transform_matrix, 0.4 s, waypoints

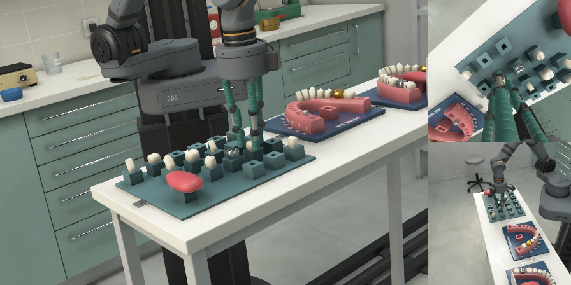R 408 113 19, -1 -1 -100, 59 -80 0, 30. Base. Camera 1458 -62 390, -94 9 -32, 14 98 -14
matrix: 0.805 0.593 -0.008 0.408 0.593 -0.805 -0.010 0.113 -0.012 0.003 -1.000 0.019; gripper: 0.030
base: 0.000 0.000 0.000

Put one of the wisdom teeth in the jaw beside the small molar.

matrix: 0.806 0.592 -0.008 0.407 0.592 -0.806 -0.008 0.113 -0.012 0.002 -1.000 0.019; gripper: 0.020
